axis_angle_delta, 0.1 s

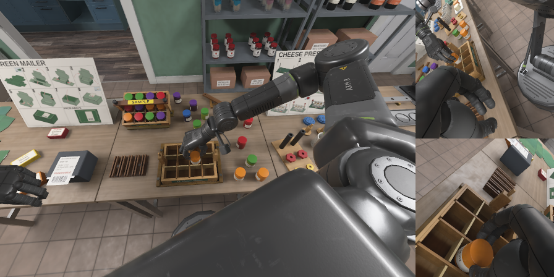R 341 -120 903, 0 3 -100, 32 95 3, 34, tips 15 21 124, 24 71 126, 7 70 125, -11 43 56, -22 42 51. L 334 320 1048, 0 -1 -100, 33 94 -1, 10, tips 15 -34 125, 24 -60 125, 6 -59 125, -10 -40 66, -21 -39 59. Base. Head -27 56. Camera 55 -32 1459, 50 -25 -83, -45 -89 0

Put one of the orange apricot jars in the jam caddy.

right position: -0.1 0.0 -1.8; rotation: 0.26 -0.79 -0.55 0.1; gripper: 1.9; thumb: 0.1 1.7 -0.4; index: -0.1 -1.0 -0.2; middle: 0.0 -0.7 -0.2; ring: 0.0 0.0 0.0; little: 0.0 0.0 0.0
left position: 0.0 0.0 0.0; rotation: 0.88 -0.35 -0.31 0.1; gripper: 1.0; thumb: 0.0 -0.1 0.0; middle: 0.0 0.0 0.0; little: 0.0 0.0 0.0
base: 0.0 0.0 0.0
